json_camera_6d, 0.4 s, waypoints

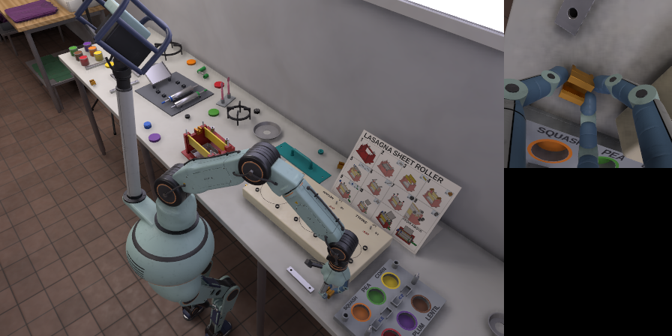R 270 413 1348, 0 73 69, 74 -46 49, 23, tips 0 -32 149, 11 7 147, -12 7 147. Base. Camera 1250, 0 -72 -69
{"arm": {"position": [0.270, 0.413, 1.348], "rotation": [-0.676, -0.507, 0.534, 0.736, -0.463, 0.493], "gripper": 0.023, "thumb": [0.000, -0.032, 0.149], "index": [0.011, 0.007, 0.147], "middle": [-0.012, 0.007, 0.147]}, "base": [0.000, 0.000, 0.000]}

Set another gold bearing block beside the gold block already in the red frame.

{"arm": {"position": [0.270, 0.406, 1.341], "rotation": [-0.680, -0.505, 0.532, 0.733, -0.465, 0.496], "gripper": 0.006, "thumb": [0.000, -0.026, 0.148], "index": [0.007, 0.002, 0.145], "middle": [-0.007, 0.002, 0.144]}, "base": [0.000, 0.000, 0.000]}
